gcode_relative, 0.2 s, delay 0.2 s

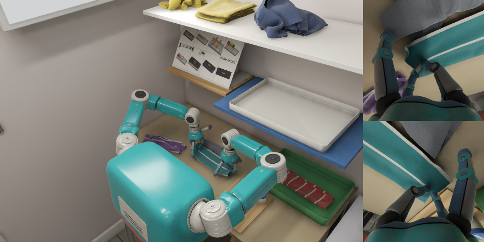R 451 6 36, 1 8 -100, -17 -98 -8, 1, tips 0 11 117, 81 0 119, 0 25 121, -84 0 118. L 455 227 39, 4 -9 -100, 39 -92 10, 0, tips 0 1 124, 75 0 122, 0 -12 125, -75 0 122. Base. Camera -386 -703 1153, 50 63 -59, 74 -67 -8

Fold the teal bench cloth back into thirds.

T1 G91 G1 X0.0 Y0.0 Z0.0 A0.0 B0.0 C0.0 S0.0
T1 M100 (index) -1.1 0.0 0.0
T1 M100 (middle) 0.0 -1.0 -0.4
T1 M100 (ring) 3.7 0.0 1.9
T2 G91 G1 X0.0 Y0.0 Z0.0 A0.0 B0.0 C0.0 S0.2
